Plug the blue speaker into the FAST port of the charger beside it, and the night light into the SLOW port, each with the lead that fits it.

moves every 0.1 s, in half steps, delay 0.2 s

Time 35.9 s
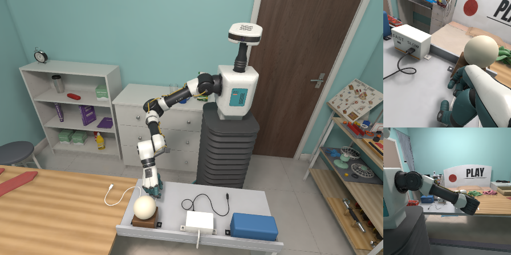C533 R474698411536593496504494400015t517526607i517568608m507543574r490541566l478539560e452643517

R496510507500432504500
R494510506501432505500
R494510506501432505500
R495510509501432505500
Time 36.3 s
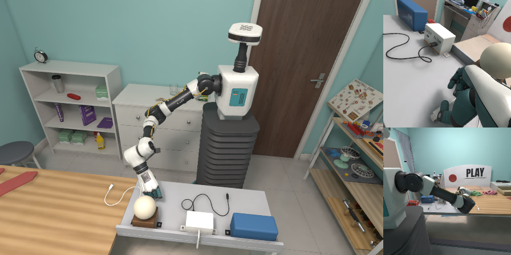C533 R471701412531594512547495412015t517526607i517568608m507543574r490541566l478539560e458649505

R497510510501434505500
R497508510501438505500
R498506508501452505500
hold
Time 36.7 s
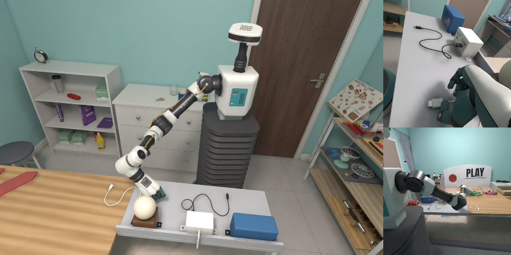C533 R470704414519595524583497444015t517526607i517568608m507543574r490541566l478539560e469654487

hold
hold
R500496504
hold
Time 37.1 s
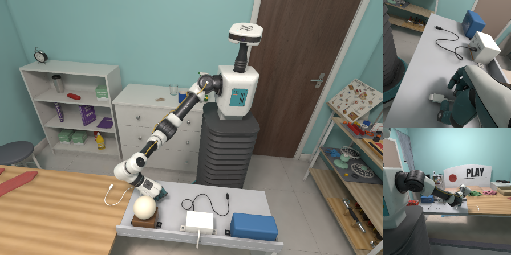C533 R469705414512595528593499463015t517526607i517568608m507543574r490541566l478539560e474653478

hold
R504508509500498500500
R502520515
R502522515500498500500
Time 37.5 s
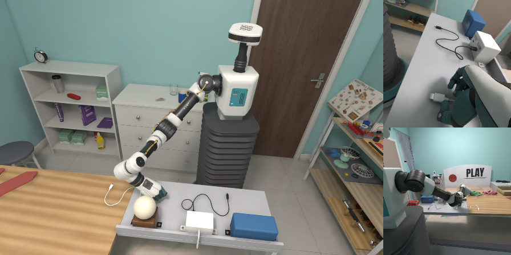C533 R469705415512595528593500462015t517526607i517568608m507543574r490541566l478539560e474653478

R502516508
R504514505
R502512504
R502506504
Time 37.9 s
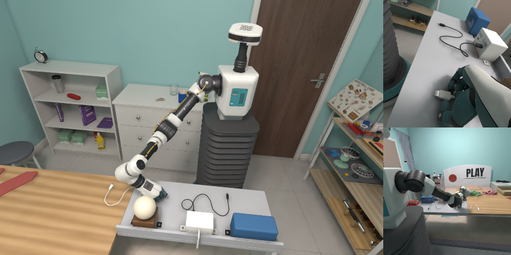C533 R469710417512595529593500464015t517526607i517568608m507543574r490541566l478539560e475654479

hold
hold
Rt500505500i500495500
hold
hold
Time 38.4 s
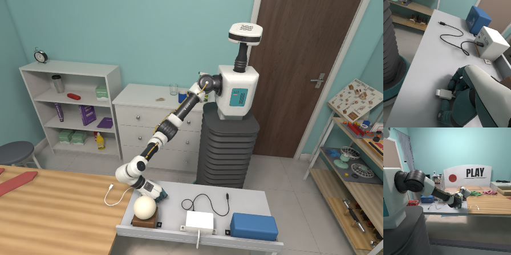C533 R469711417511595528593500464015t518526606i517568607m507543574r490541566l478539560e475655479

Ri501495501
hold
Rt499502501i500496501
Rt500503499i501496498
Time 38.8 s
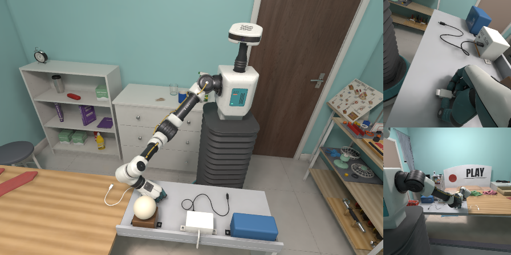C533 R469711417511595528593500464007t518531606i518562608m507543574r490541566l478539560e475655479

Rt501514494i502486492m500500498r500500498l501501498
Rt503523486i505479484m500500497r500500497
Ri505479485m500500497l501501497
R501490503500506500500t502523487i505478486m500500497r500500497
